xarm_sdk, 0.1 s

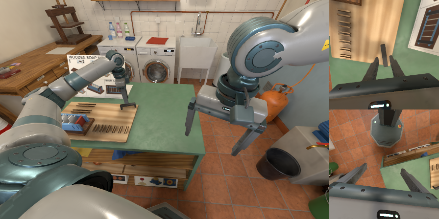R 362 12 1118, 0 0 -100, 0 100 0, 128. L 537 542 940, -1 0 -100, 74 67 0, 40. Camera 128 41 1438, 63 34 -70, 47 -88 0
right.set_servo_cartesian([362.3, 12.0, 1117.8, -179.9, -0.1, 180.0])
right.set_gripper_position(850)
left.set_servo_cartesian([537.3, 542.4, 940.1, -179.9, -0.5, 132.1])
left.set_gripper_position(267)

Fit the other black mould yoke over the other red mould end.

right.set_servo_cartesian([361.8, 12.4, 1117.9, -179.9, -0.1, 180.0])
left.set_servo_cartesian([537.4, 541.7, 921.3, -180.1, 0.1, 131.6])
